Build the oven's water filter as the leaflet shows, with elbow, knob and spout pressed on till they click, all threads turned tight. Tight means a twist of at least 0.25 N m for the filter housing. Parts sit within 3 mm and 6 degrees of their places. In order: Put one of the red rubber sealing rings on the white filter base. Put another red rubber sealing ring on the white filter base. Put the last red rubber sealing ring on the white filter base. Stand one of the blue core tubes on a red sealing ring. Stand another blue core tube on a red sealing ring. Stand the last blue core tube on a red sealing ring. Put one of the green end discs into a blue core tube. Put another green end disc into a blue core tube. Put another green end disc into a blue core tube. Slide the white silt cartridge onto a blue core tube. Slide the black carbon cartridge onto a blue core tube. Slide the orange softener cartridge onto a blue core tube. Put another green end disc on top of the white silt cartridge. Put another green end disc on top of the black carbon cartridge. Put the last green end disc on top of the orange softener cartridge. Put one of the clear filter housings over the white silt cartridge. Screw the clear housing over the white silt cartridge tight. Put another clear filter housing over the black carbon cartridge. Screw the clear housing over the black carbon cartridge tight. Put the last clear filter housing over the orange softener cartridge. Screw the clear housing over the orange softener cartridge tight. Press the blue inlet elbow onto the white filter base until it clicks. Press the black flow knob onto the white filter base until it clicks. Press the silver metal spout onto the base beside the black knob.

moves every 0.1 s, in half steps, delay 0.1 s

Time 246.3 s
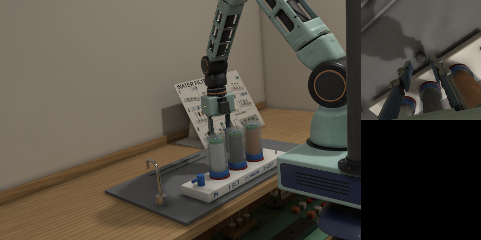C513 R524606573500600500592500539040e548470520

R500550500499500501500
R500538500
R500524500500500500500
R500512500
R500504500
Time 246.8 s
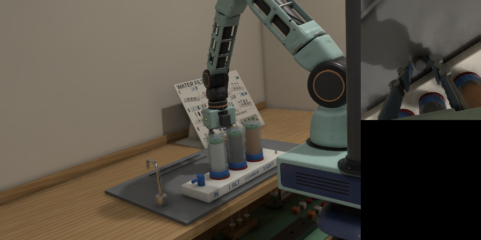C513 R524615573500600500592500539040e545475525

R500500500
R500500500500500500474
hold
hold
hold
hold
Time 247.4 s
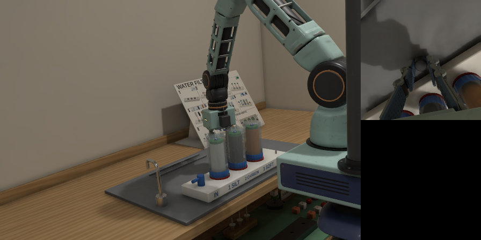C513 R524615573500600500592500539027e545475525

hold
hold
hold
R500478500
R500450500
